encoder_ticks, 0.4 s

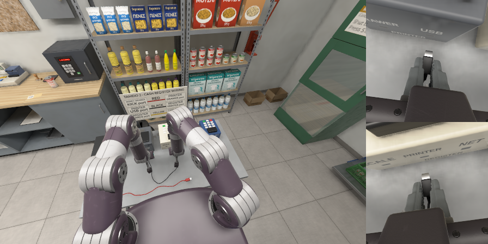R joints -22 59 16 106 21 -29 2, 473 -63 53, 48 1 -88, -1 -100 -1, 15. L joints -11 55 24 105 9 -31 2, 475 128 51, 47 -1 -88, 0 -100 1, 15. Torso joints 867. Base. Camera 20 -16 880, 64 -14 -75, -22 -98 0
1795,2716,2229,3257,2285,1713,2074,15,1925,2669,2318,3240,2150,1692,2070,15,867,0,0,2048

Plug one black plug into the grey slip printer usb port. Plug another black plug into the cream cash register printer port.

1812,2726,2213,3233,2289,1743,2038,0,1932,2676,2306,3220,2156,1710,2053,0,867,0,0,2048
